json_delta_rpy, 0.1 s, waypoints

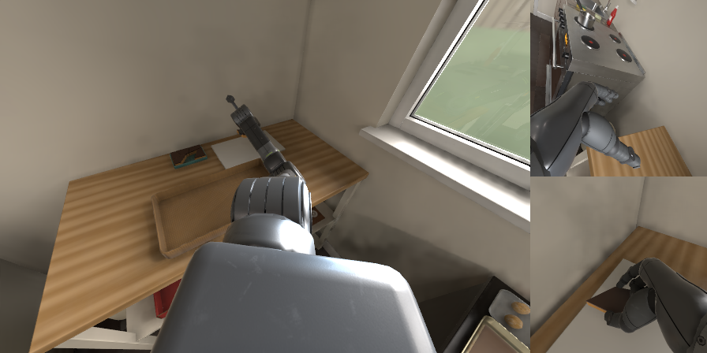R 208 -857 82, 43 -33 -84, -61 -79 0, 27, tips 15 18 124, 15 75 125, 7 45 63, -10 42 56, -22 42 51. L 440 32 302, 46 -81 -36, -84 -53 12, 96, tips 15 12 123, 21 -106 124, 4 -106 125, -13 -107 122, -28 -104 102. Base. Head -82 45. Camera 14 -84 558, 8 -70 -71, -99 -14 3

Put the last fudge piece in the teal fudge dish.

{"right": {"position": {"x": 61.5, "y": 47.1, "z": 0.3}, "rotation": {"roll": -0.1, "pitch": -0.4, "yaw": 22.5}, "grip": 0.13, "thumb": {"thumb_x": 1.2, "thumb_y": 14.6, "thumb_z": -3.0}, "index": {"index_x": 1.0, "index_y": -14.0, "index_z": -2.6}, "middle": {"middle_x": 0.0, "middle_y": 0.1, "middle_z": 0.0}, "ring": {"ring_x": 0.9, "ring_y": -1.3, "ring_z": 1.6}, "little": {"little_x": 0.7, "little_y": -0.7, "little_z": 1.5}}, "left": {"position": {"x": -0.2, "y": -0.2, "z": -0.2}}, "base": {"forward": -0.1, "left": -0.1, "turn_left": 0.0}, "head": {"pan": 0.4, "tilt": -0.2}}
